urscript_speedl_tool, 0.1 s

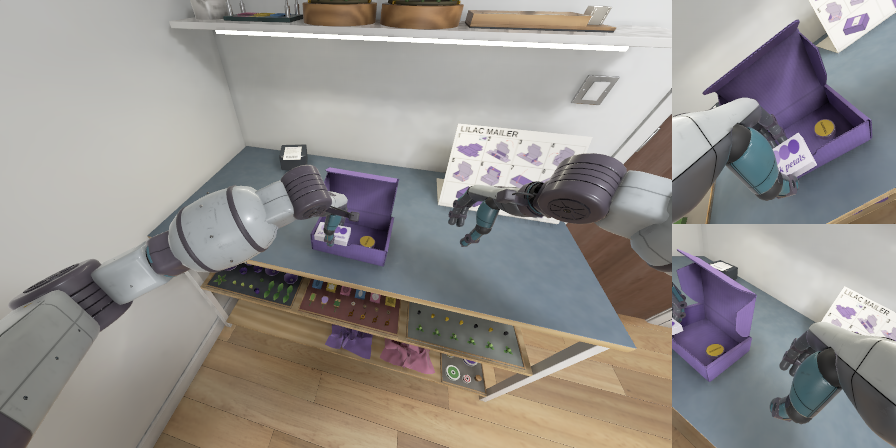R 316 439 421, -20 98 1, 3 0 100, 50, tips 21 23 153, 30 93 155, 6 93 155. L -5 510 482, 0 100 1, -29 1 -96, 52, tips 21 -21 153, 30 -93 154, 6 -93 155. Base. Head 0 45. Camera 1447, 0 71 71, 100 0 0

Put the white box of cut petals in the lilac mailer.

speedl(in_tool([0.000, 0.000, 0.000, 0.00, 0.00, 0.00]), a=5) # right
rq_move(147) # right
set_thumb([0.000, 0.000, 0.000]) # right
set_index([0.000, 0.000, 0.000]) # right
set_middle([0.000, 0.000, 0.000]) # right
speedl(in_tool([0.022, -0.101, 0.028, 0.00, 0.00, 0.00]), a=5) # left
rq_move(176) # left
set_thumb([0.000, 0.000, 0.000]) # left
set_index([0.000, 0.000, 0.000]) # left
set_middle([0.000, 0.000, 0.000]) # left
set_base([0.000, 0.000, 0.00])
set_head([0.00, 0.00])
